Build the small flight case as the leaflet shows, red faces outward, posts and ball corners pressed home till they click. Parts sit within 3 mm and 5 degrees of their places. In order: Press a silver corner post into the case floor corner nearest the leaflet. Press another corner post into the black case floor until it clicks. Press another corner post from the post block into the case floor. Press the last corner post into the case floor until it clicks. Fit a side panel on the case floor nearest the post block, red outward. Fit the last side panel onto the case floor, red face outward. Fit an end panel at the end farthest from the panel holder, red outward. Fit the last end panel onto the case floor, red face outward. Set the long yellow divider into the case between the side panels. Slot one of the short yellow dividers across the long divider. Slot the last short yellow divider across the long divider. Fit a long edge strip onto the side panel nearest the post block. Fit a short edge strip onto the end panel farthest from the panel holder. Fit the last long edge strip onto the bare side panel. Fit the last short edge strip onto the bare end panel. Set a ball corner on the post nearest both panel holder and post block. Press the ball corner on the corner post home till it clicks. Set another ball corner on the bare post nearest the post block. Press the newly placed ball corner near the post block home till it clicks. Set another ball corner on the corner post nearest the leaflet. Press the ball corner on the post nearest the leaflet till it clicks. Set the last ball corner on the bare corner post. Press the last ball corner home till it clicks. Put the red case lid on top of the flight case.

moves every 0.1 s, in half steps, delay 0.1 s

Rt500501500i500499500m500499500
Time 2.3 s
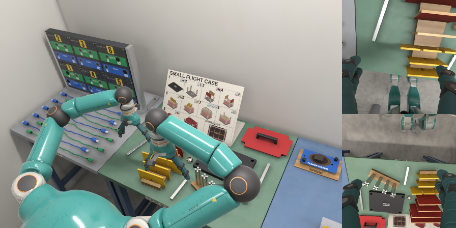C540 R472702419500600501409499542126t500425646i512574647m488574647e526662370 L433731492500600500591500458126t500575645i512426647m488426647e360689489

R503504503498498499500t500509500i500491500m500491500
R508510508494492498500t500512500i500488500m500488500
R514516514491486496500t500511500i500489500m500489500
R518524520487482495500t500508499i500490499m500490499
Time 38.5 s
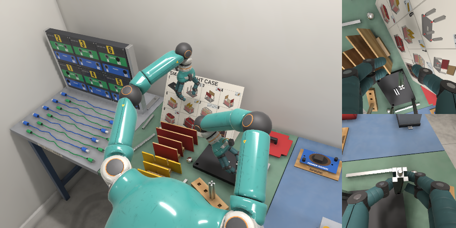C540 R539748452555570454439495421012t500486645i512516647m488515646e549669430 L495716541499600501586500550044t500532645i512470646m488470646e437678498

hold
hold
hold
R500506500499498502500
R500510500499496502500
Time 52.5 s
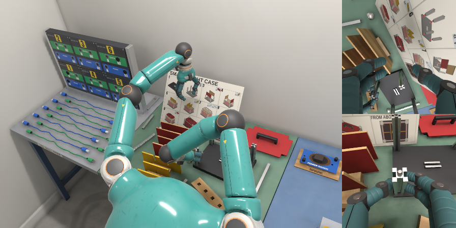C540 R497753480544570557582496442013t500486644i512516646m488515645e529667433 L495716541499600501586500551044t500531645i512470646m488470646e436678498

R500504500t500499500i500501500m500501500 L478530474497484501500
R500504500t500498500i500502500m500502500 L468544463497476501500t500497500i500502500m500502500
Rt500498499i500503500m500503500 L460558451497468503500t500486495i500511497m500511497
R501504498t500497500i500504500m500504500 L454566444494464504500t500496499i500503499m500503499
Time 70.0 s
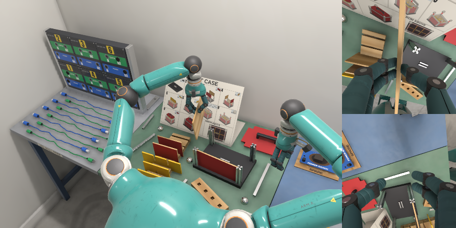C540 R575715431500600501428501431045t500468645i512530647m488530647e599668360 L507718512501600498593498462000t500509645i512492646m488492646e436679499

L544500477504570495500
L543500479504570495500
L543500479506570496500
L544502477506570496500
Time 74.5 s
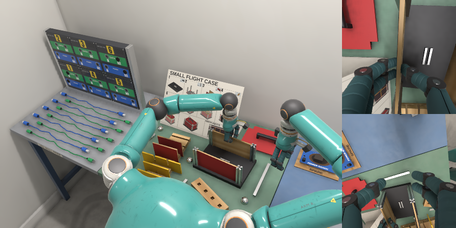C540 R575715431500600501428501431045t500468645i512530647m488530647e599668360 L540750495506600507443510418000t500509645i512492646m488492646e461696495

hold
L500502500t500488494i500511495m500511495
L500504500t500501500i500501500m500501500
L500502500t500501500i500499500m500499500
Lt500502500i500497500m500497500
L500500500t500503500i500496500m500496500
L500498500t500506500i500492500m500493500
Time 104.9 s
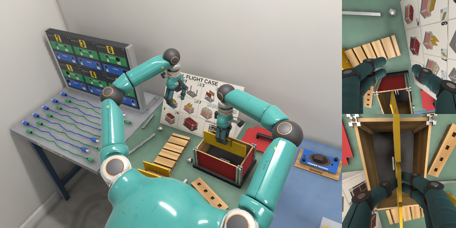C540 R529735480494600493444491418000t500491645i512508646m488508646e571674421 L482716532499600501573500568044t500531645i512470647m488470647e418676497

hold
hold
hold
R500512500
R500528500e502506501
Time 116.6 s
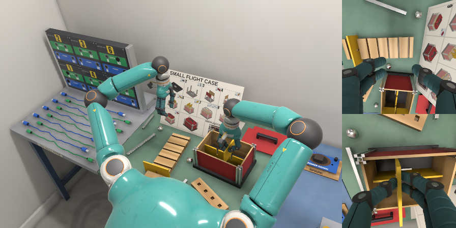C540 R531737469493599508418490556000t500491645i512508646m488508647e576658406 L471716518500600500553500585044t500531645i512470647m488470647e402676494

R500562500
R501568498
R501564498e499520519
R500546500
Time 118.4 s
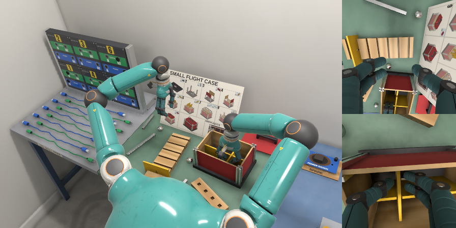C540 R531750469493599508418490556017t500482645i512517647m488517647e577663409 L471716518500600500553500585044t500531645i512470647m488470647e402676494

R489442500500494500500e491472485
R477452499500486500500
R457470499499472497500
R439486501499458497500
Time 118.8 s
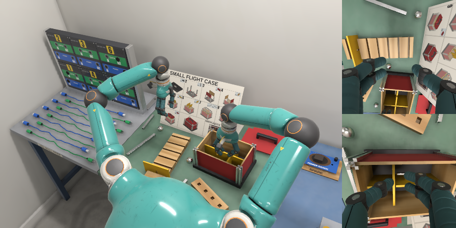C540 R526739468493600507412491546018t500482645i512517647m488517647e574658409 L471716518500600500553500585044t500531645i512470647m488470647e402676494

R426494500499450497500
R420494499497446497500e453502539
R416494500499444497500e446502541
R416496500499444497500e449508539
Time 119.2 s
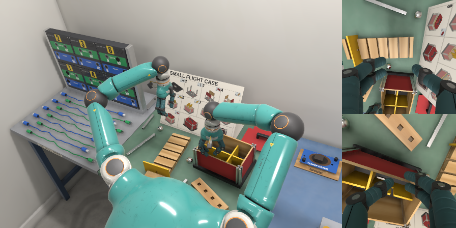C540 R508738468494600503400493507018t500482645i512517647m488517647e564659417 L471716518500600500553500585044t500531645i512470647m488470647e402676494

R418498500498446499500e449514539
R418500500498446499500e445516538
R416504500498444499500e443520537
R418508499497444501500e442522535
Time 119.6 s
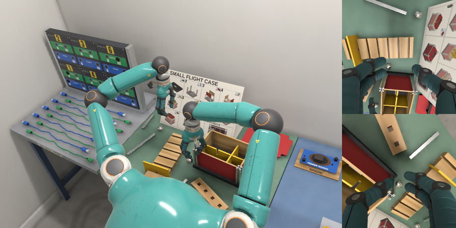C540 R490738468495600499406495466018t500482645i512517647m488517647e552663426 L471716518500600500553500585044t500531645i512470647m488470647e402676494

R418516499499444502500
R420526499499446502500
R420532499499448502500
R422536500499448502500e432540528
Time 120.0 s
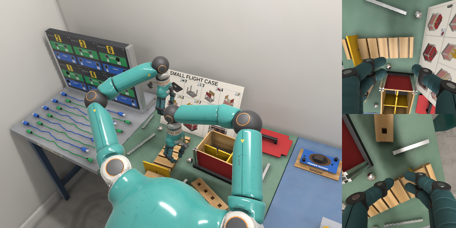C540 R472743468495600495429493430018t500482645i512517647m488517647e538670433 L471716518500600500553500585044t500531645i512470647m488470647e402676494

R431538499499454502500e437536521
R442534500498462504500e447536517
R461524501498472504500e463526511
R477516499499484502500
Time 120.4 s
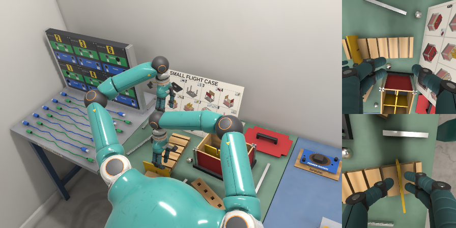C540 R459750468495600492453491412018t500482645i512517647m488517647e527678437 L471716518500600500553500585044t500531645i512470647m488470647e402676494

R489506500500494500500
hold
hold
hold
R502508501
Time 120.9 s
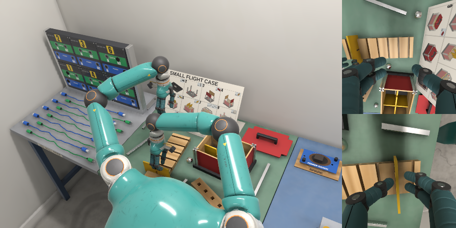C540 R458751468495600492455491411018t500482645i512517647m488517647e525679437 L471716518500600500553500585044t500531645i512470647m488470647e402676494

R503516503
R501526503
R502532501
R500528500
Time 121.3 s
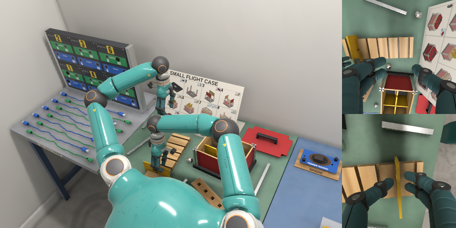C540 R458756468495600492455491411018t500482645i512517647m488517647e525682438 L471716518500600500553500585044t500531645i512470647m488470647e402676494

R500520500
R500510500
hold
R500500500
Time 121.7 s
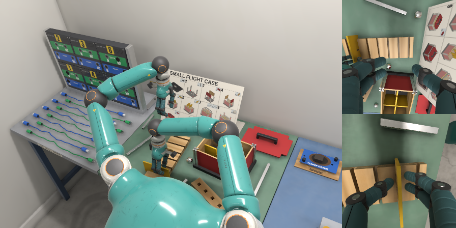C540 R458759468495600492455491411018t500482645i512517647m488517647e525683439 L471716518500600500553500585044t500531645i512470647m488470647e402676494

hold
Rt500504500i500496500m500495500
Rt500505500i500495500m500494500
Rt500505500i500495500m500494500
Rt500505500i500495500m500494499
Rt500505500i500495500m500494499
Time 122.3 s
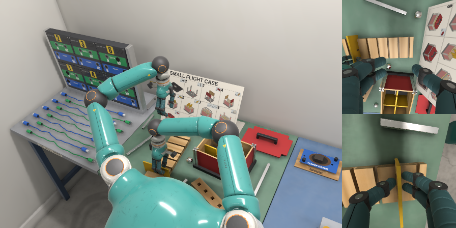C540 R458759468495600492455491411007t500488645i512512647m488511647e525683439 L471716518500600500553500585044t500531645i512470647m488470647e402676494

Rt500505500i500495500m500494500
Rt500500499i500495500m500499500
Rt500509496i500493497m500493497
Rt500519490i500486493m500486493
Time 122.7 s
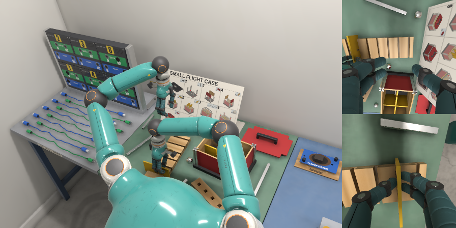C540 R458759468495600492455491411003t500489646i512508647m488509647e525683439 L471716518500600500553500585044t500531645i512470647m488470647e402676494

Rt500527485i500482490m500481490
R500498500t500525485m500481490
R500488500t500525485i500481490m500480490
R500474500
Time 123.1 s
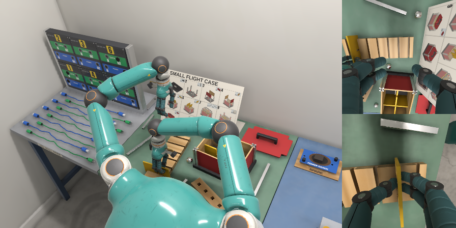C540 R458758468496600492455491411000t500491645i512508646m488508646e525683439 L471716518500600500553500585044t500531645i512470647m488470647e402676494

R500458500t500524486e500476494
R500446500e502468490
R508446501500508500500e511468489
R520448504500518500500e522470490
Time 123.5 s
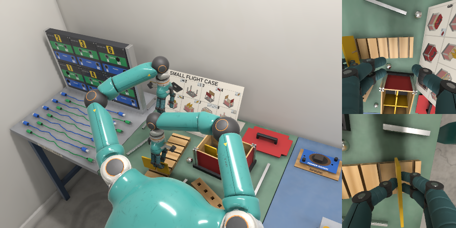C540 R459748468495600492453491412000t500491645i512508646m488508646e526677437 L471716518500600500553500585044t500531645i512470647m488470647e402676494

R534444506498528499500e530464486
R544440508498536499500e537462483
R554436511501542498500e542456478
R558440511499548497500e542460476
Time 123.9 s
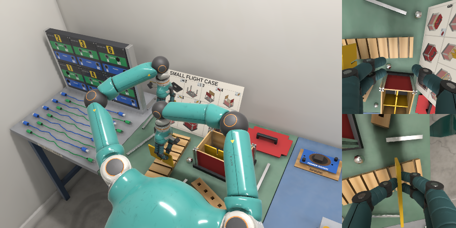C540 R468734470494600494431491428000t500491645i512508646m488508646e534668433 L471716518500600500553500585044t500531645i512470647m488470647e402676494

R561448510498550499500e545464475
R564460512498552499500e545470475
R566470512498556499500e545474475
R566486512498556499500e544482477
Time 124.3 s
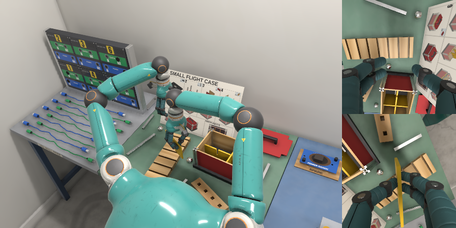C540 R482725472492600495408491461000t500491645i512508646m488508646e544661427 L471716518500600500553500585044t500531645i512470647m488470647e402676494

R568494513498556499500
R568500513498558499500
R568502513496558498500
R570504514496556498500e535490478
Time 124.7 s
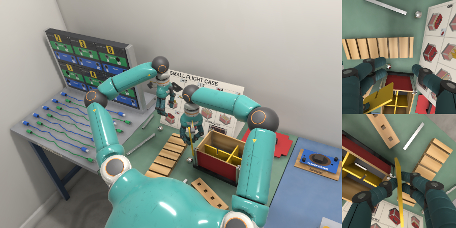C540 R497724475491600497401491505000t500491645i512508646m488508646e554660423 L471716518500600500553500585044t500531645i512470647m488470647e402676494

R570506514497556501500e536490476
R566506512497556501500e533494479
R559508509497550501500e529498482
R550506510498542499500e523500486
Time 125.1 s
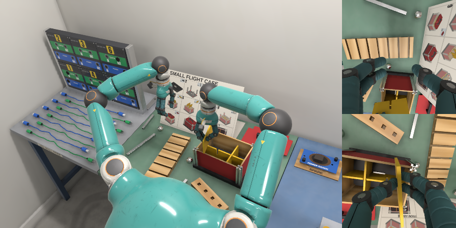C540 R512726478489599499411490545000t500491645i512508646m488508646e561658418 L471716518500600500553500585044t500531645i512470647m488470647e402676494

R534504508498528499500e515500491
R522502505500516500500e509500495
R510500502500508500500e503498497
Re500500500
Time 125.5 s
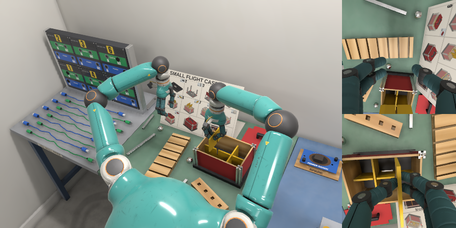C540 R517727479488599500419491558000t500491645i512508646m488508646e564658417 L471716518500600500553500585044t500531645i512470647m488470647e402676494

hold
hold
R498506499502500501500
R498514499504500502500
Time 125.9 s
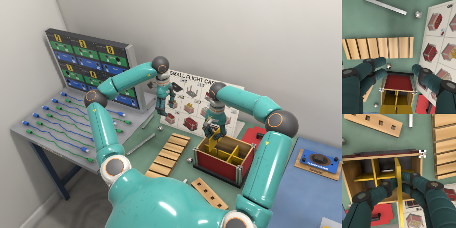C540 R517727479488599501419490558000t500491645i512508646m488508646e564658417 L471716518500600500553500585044t500531645i512470647m488470647e402676494

R500516500
R500516500
R501514503
R503510503503500499500
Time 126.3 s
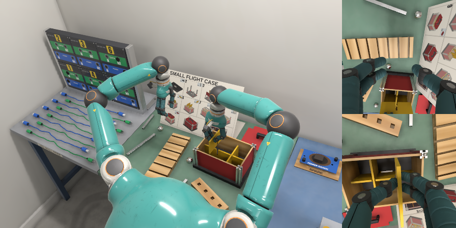C540 R517731479488599502419489558000t500491645i512508646m488508646e565660417 L471716518500600500553500585044t500531645i512470647m488470647e402676494

R502506501506500496500
R499506497506500496500t500524487m500479489
R497508497506500496500e493488495
R497512497506500496500
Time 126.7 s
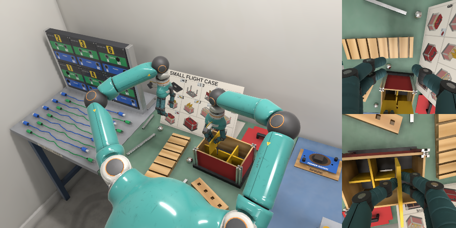C540 R517732479491599506419489558000t500491645i512508646m488508646e565658416 L471716518500600500553500585044t500531645i512470647m488470647e402676494

R497516497
R499516497
R501512498 L500500500
R500504500
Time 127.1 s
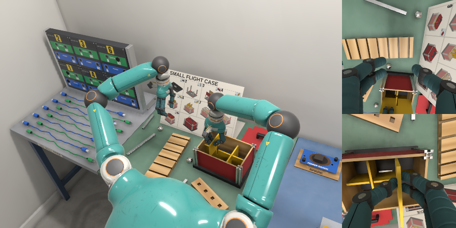C540 R517735479492599507419489557000t500491645i512508646m488508646e565659416 L471716518500600500553500585044t500531645i512470647m488470647e402676494

hold
hold
R500512500501500498500
R498528499
R498548499
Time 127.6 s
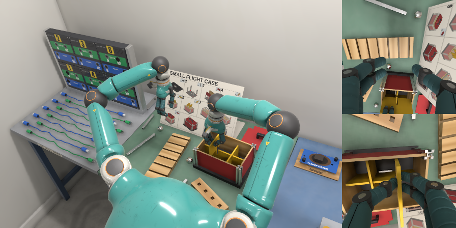C540 R517737479492599508419489557000t500491645i512508646m488508646e565660417 L471716518500600500553500585044t500531645i512470647m488470647e402676494

R500562500498500499500e497522518
R500566500e497524518
R500560500e499526517
R500546500e500518511
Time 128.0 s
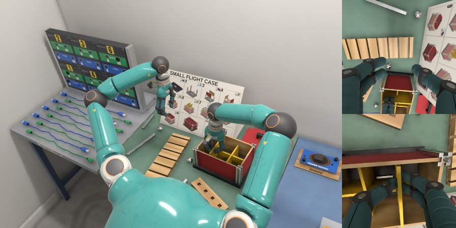C540 R517751479493600507419490557000t500491645i512508646m488508646e564665421 L471716518500600500553500585044t500531645i512470647m488470647e402676494

R500528500
R500514500
hold
hold
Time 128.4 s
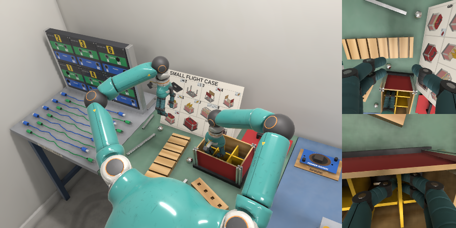C540 R517756479493599507419490557000t500491645i512508646m488508646e564667422 L471716518500600500553500585044t500531645i512470647m488470647e402676494

Rt500512494i500490495m500489495
R500502500t500499500i500499500m500499500
Rt500499500i500501500m500501500
R500500500t500498500i500503500m500503500
Rt500497500i500504500m500504500
R500496500t500492500i500508500m500508500
R500486500t500490500i500509500m500509500
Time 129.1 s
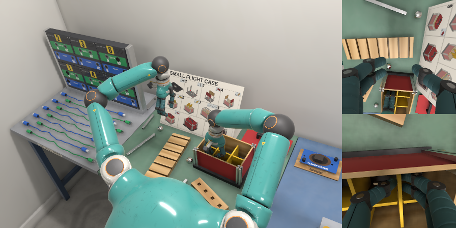C540 R517756479493600507419490557007t500487645i512512647m488512647e564667422 L471716518500600500553500585044t500531645i512470647m488470647e402676494

R500472500t500493500
R500454500
R503438499e501472481
R513440495e506470476
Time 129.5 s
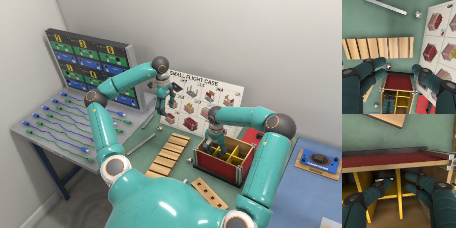C540 R517748479493599507419490557023t500479645i512519647m488520647e565663419 L471716518500600500553500585044t500531645i512470647m488470647e402676494

R527448487500498500500
R549466475498498499500
R570482466498498499500
R583494461498496499500e554496449
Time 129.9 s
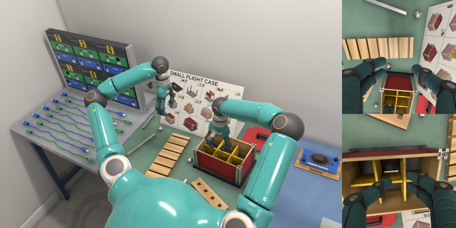C540 R525738475493600507418491557024t500479645i512520647m488520647e572659411 L471716518500600500553500585044t500531645i512470647m488470647e402676494

R591498458497496497500e554498442
R600498453497496497500e557504435
R608502449e560510428
R608508449498496499500e556516428
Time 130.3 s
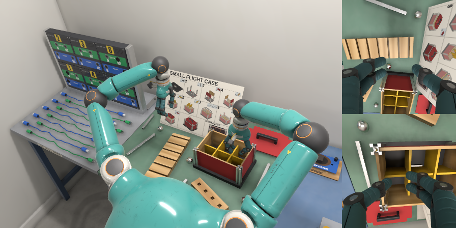C540 R546738465494600505416492554024t500479645i512520647m488520647e585660396 L471716518500600500553500585044t500531645i512470647m488470647e402676494

R601520451497496497500e546520437
R570556466e534530466
R539590484e522536498
R518602494e514540519
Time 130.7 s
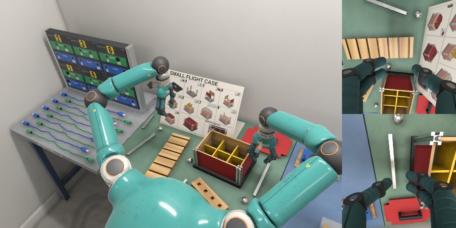C540 R565747456495600504415494553024t500479645i512520647m488520647e593666388 L471716517500600500553500585044t500531645i512470647m488470647e402676494

R504590500e506536526
R498566499e502524522
R498540499e501514513
R500518500e500506506
